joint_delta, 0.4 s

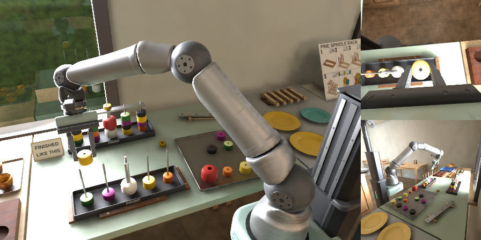R joints 57 43 22 69 8 89 51, 490 -328 198, 0 50 -87, 100 0 0, 40. Torso joints 470. Base. Camera 467 358 718, -31 -79 -53, -93 36 1

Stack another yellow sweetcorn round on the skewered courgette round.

R476530497458500504515498
